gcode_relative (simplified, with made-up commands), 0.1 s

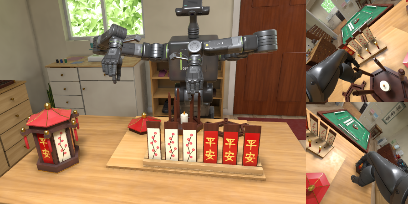R 510 -314 289, 6 0 -100, 100 1 6, 19, tips 15 23 124, 15 71 126, 7 43 74, -10 40 66, -22 39 60. L 480 10 199, 7 0 -100, -100 -1 -7, 6, tips 15 -31 124, 16 -59 125, 7 -45 63, -10 -43 56, -22 -41 51. Base. Camera 1505 74 589, -91 -21 -37, -20 98 -6

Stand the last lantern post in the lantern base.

T1 G91 G1 X0.0 Y0.0 Z0.0 A0.0 B0.0 C0.0 S18.6
T2 G91 G1 X-3.6 Y0.9 Z9.9 A0.0 B0.0 C0.0 S14.9
T2 M100 (thumb) -0.1 5.6 0.0
T2 M100 (index) 0.0 -7.3 0.0
T2 M100 (middle) 0.0 2.0 3.0
T2 M100 (ring) 0.2 0.2 3.2
T2 M100 (little) -0.5 0.0 2.2
